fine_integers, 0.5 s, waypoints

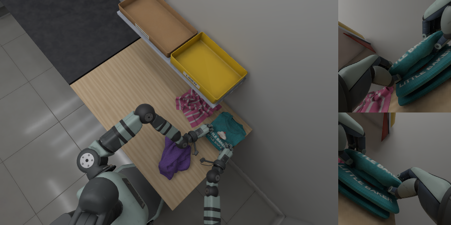R 650 -118 882, 66 34 -67, 71 2 70, 2, tips 14 33 104, 19 47 106, 2 46 105, -10 38 100. L 644 -3 879, 69 -24 -68, -71 -5 -71, 3, tips 14 -32 104, 18 -47 106, 3 -47 105, -10 -41 101. Base. Camera 242 -19 1963, 24 22 -95, 78 -62 6
64993,-11753,88167,16926,20022,10663,156,1418,3251,10411,1900,4715,10612,170,4620,10540,-1006,3817,10048,64434,-325,87926,-17804,18701,-10048,301,1381,-3152,10395,1802,-4740,10601,259,-4686,10536,-1032,-4055,10133,0,0,0

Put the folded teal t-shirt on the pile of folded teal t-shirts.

65043,-11746,88326,16941,20086,10499,0,1596,5856,9101,1650,2964,9812,368,3705,10081,-1006,3840,10040,64555,-200,88179,-17774,18736,-9921,0,1630,-5749,9146,1657,-2932,9760,367,-3840,10087,-1012,-3955,10035,-10,24,4
